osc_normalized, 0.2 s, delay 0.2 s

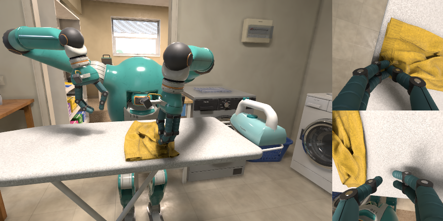R 428 -196 986, 1 23 -97, -6 -97 -23, 20, tips 0 -19 145, 12 18 146, -12 18 146. L 622 15 935, -11 -11 -99, -96 -24 14, 0, tips 0 6 146, 12 -4 147, -12 -2 147. Camera 1115 -94 1165, -94 22 -28, 22 98 2

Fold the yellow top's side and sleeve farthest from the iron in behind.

[0.000, 0.000, 0.000, 0.000, 0.000, 0.000, 0.68, 0.000, 0.000, 0.000, 0.000, 0.000, 0.000, 0.000, 0.000, 0.000, -0.012, -0.004, 0.020, 0.023, 0.022, 0.213, 1.00, 0.000, 0.000, 0.000, 0.000, 0.000, 0.000, 0.000, 0.000, 0.000]
